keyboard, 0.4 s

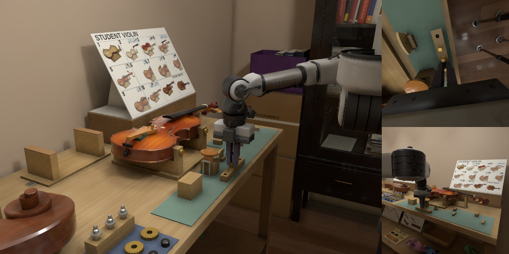R 125 437 948, 0 100 0, 88 0 -48, 8. Base. Camera 464, 0 33 95, 100 0 0

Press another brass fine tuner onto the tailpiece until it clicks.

> a23 r55 w5 q13 x8
